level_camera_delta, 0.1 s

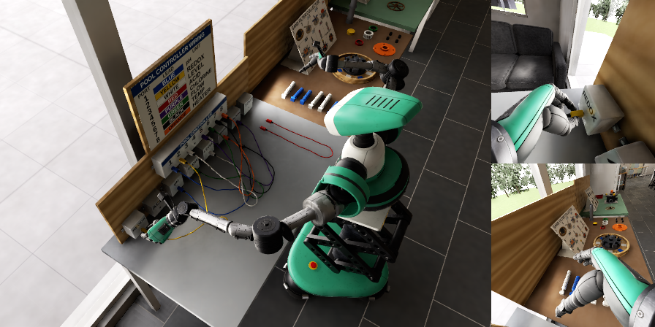R 290 1088 1435, -60 71 37, 52 0 85, 96, tips 15 -12 123, 21 106 124, 4 106 125, -13 107 122, -28 104 102. L -392 1288 660, -62 71 34, 46 -2 89, 0, tips 12 -38 123, 16 -60 125, 6 -45 63, -10 -42 56, -22 -41 51. Base. Camera 1353, 0 79 61, 100 0 0

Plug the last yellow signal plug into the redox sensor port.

R498501501500500500500t500500500i500500500m500500500r500500500l500500500 L495500506500501500500t509467483i508537479m500500500r500499499l500500500 B500500500
